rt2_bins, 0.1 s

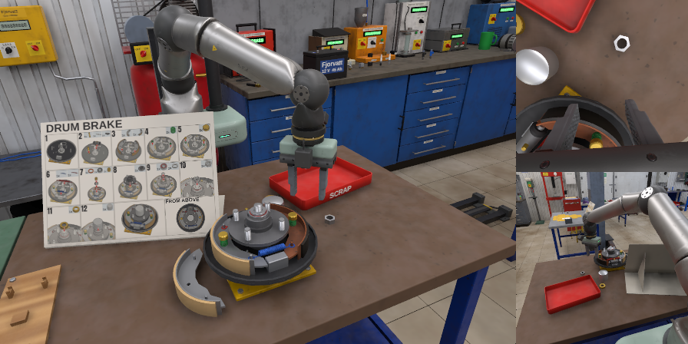R 673 151 117, 1 0 -100, 70 71 0, 53. Camera 1232 -169 487, -84 31 -44, 37 93 -6

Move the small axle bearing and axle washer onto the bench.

0 132 112 137 128 128 121 132
